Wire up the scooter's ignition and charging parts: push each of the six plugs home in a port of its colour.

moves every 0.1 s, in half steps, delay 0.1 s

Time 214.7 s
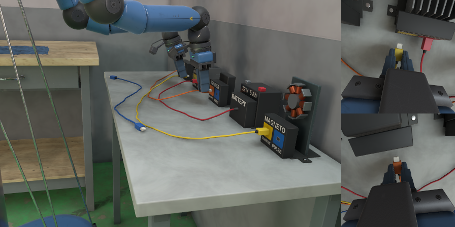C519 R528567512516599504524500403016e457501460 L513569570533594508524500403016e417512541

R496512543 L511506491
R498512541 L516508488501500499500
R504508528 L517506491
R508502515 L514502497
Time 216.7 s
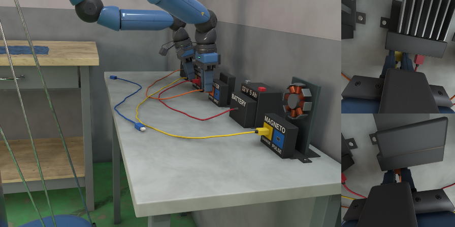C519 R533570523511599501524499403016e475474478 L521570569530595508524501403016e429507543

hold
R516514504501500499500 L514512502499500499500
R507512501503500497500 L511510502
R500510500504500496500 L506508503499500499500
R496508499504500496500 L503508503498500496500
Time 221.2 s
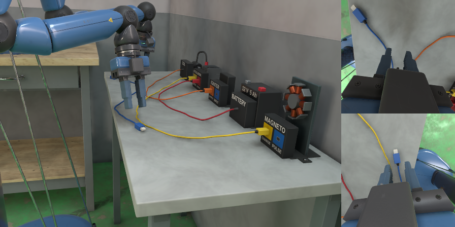C519 R477566454517594470417497444030e407516419 L467566583489598516597507524030e402516538

L458502513509464505500
R500500500 L459502512509466505500
L459502512509466505500
L459502512510464504500
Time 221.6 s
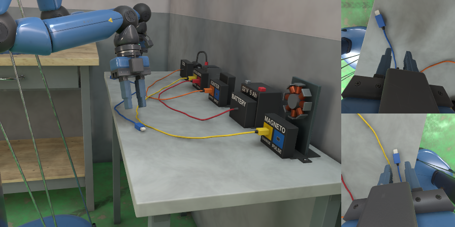C519 R477566454517594470417497444030e407516419 L457567586480597517586509550030e399516537

L459502512510464504500
L459502512510466504500
L459500512511468502500
L466500510510472504500
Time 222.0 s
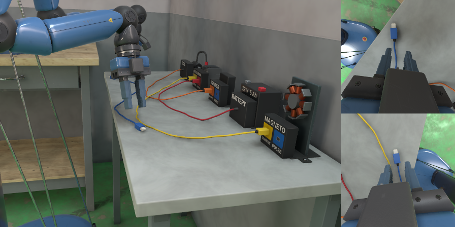C519 R477566454517594470417497444030e407516419 L448567588473595518569506572030e396516536

L473500508509478502500
L480500507507484501500
L486500503504488501500
L492500503
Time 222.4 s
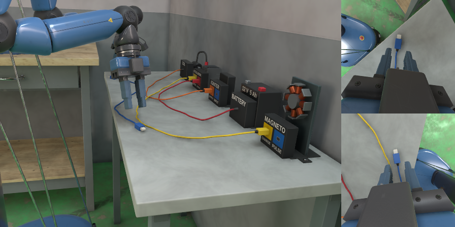C519 R477566454517594470417497444030e407516419 L443567590469593519557502582030e394517535

L496500502501498501500
hold
hold
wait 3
L503500500
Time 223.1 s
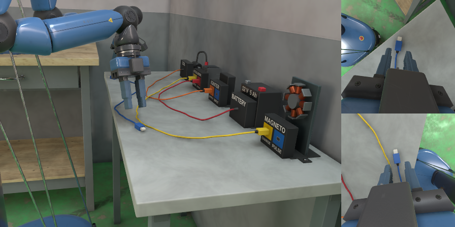C519 R477566454517594470417497444030e407516419 L442567590468593519555502583030e394517535

hold
L500500500
hold
hold
R501506499501500499494
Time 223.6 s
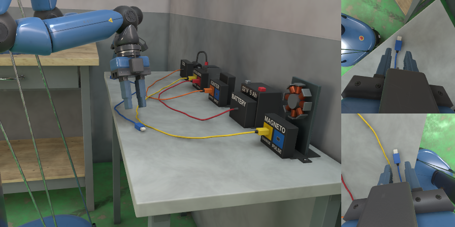C519 R477566454517594470417497444030e407516419 L442567590468593519555502583030e394517535

R503514497 L500502500
R504526493500500497500 L496510502
R507536490 L493520505501498499500
R509540490500502497500 L489536506
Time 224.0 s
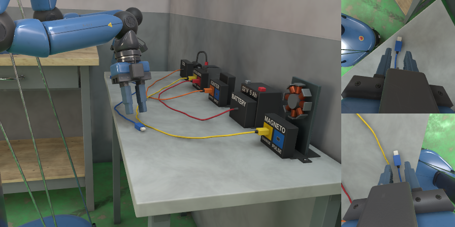C519 R479572453519593470417499444024e406516419 L441570590468593519555501584030e394517535

R509538490 L485548508500500497500
R505528491 L488540508
R503516494 L490526505501500499500
L494512503
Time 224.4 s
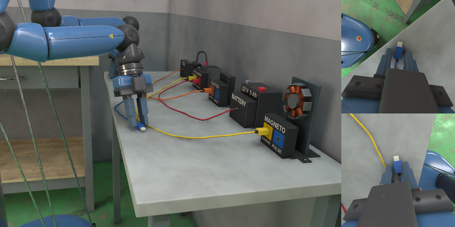C519 R480578451519593470417500445024e406516419 L439578592469593519555501584030e392517534

hold
R500500500500500500476 L500500500500500500470
hold
hold
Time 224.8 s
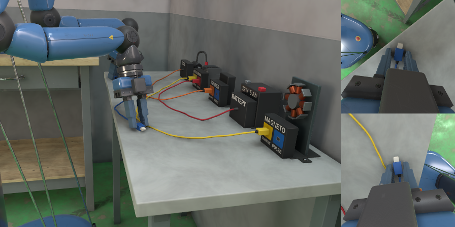C519 R480578451519593470417500445024e406516420 L439579592469593520554500584030e392517534

hold
hold
hold
R500498500 L500498500
R500490500 L500490500
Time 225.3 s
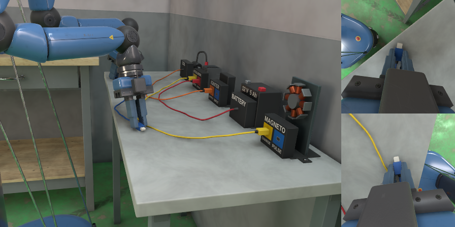C519 R480578451519593470417500445016e406516420 L439578592469593520555500584016e392517534

R501478499 L501476499
R507460495500496500500 L508454494497506500500
R517446491500490500500 L515442487496512499500
R539456478501480501500 L529456475493522499500
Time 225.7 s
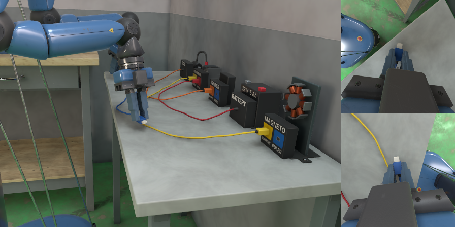C519 R481572450520593471418500443016e406516419 L440571591470593520557501582016e392517534

R559472468503472506500 L541480464489530498500
R569484463503468506500 L549494461487534496500
R572492463503466503500 L548500460490536496500
R572496463501464501500 L546500461490536496500
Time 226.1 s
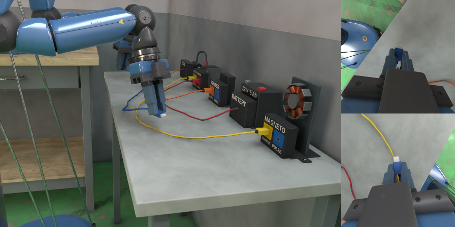C519 R494566443522595478432499427016e408516424 L449567583477595519575505566016e393517534

R570496461501464501500 L545498460490536496500
R569496463501464501500 L545498460491536495500
R569494463501464499500 L548498460491536495500
R569494463501466499500 L548498460493536496500
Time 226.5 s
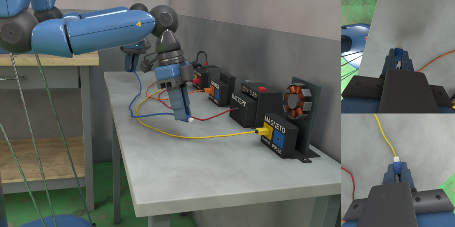C519 R510566435526596486455499411016e416517428 L460567575485597518590506542016e394517534

R569498463501466499500 L546500461493536496500
R569500463501464499500 L546500461494536495500
R569502463500464497500 L548498460494536495500
R569504463498466496500 L546496458494536495500
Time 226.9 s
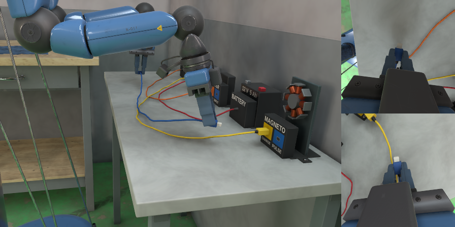C519 R526565427530595495481501402016e427516428 L470567566493598517599505515016e398516535

R569508463498466496500 L545498460497536494500
R569508463498466496500 L546498461498536493500
R568508464500466494500 L546498461497538494500
R558506469500470494500 L545498460498538496500
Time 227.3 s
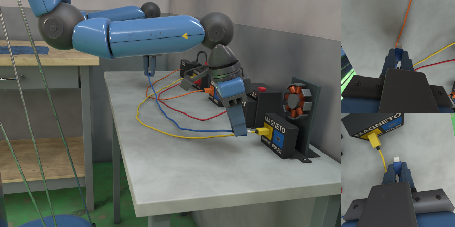C519 R542567419533594503507501400016e441513426 L481566557502599515599500487016e401516534

R547504475498476496500 L545498460500536494500
R532502483498484496500 L546496461501536493500
R518500489500492497500 L546498461501536493500
R507498495500496500500 L546496461501536493500
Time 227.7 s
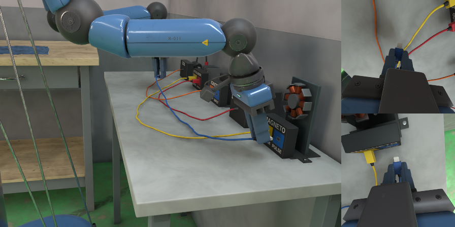C519 R552569415535593508523500403016e452509422 L492566548510599514591497459016e406515534

R503498500500498500500 L545496460503536494500
R500500500 L545496460503536494500
L545498460504536493500
L546498461504536493500
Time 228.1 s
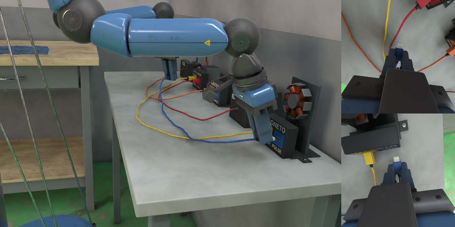C519 R552568414535593509524500403016e453509422 L502565540518598512576494435016e412514532

L548496460505536494500
L545496460507536493500
L545496460507536493500
L545496460507536493500
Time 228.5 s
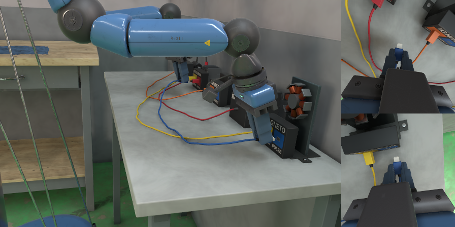C519 R552568414535593509524500403016e453509422 L514565530527596511552495415016e419512530

L545496463508534491500
R500500500 L538498467507530493500
L530498473507524495500
L523496481506518497500
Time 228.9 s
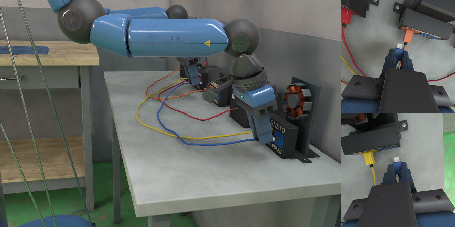C519 R552569414535593509524500403016e453509422 L522565523533594509533498405016e423510528

L515498487503512497500
L508498494
L503498497501502499500
hold
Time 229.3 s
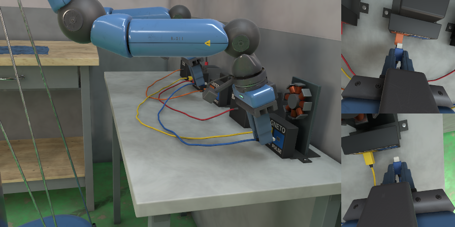C519 R552569414535593509524500403016e453509422 L525564521535593509525499403016e425509527

hold
hold
L503502494
L505504486
R502502504 L510506471
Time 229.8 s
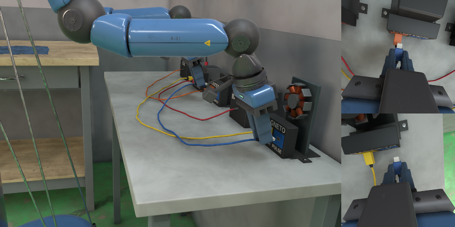C519 R552568414535593509524500403016e453509422 L526564520536593509525500403016e426509527

R503504508 L514508461
R506506514 L517518461
R508508518 L516528468
R511506515 L516522482
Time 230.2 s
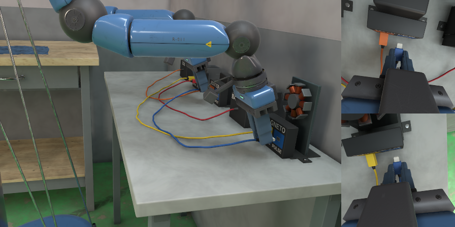C519 R553570417535593509524500403016e454509422 L529568512535593509525500403016e430507524

R512502511 L514512494
R512500505 L513504501
R509500502 L510502504
R511498502 L510498504
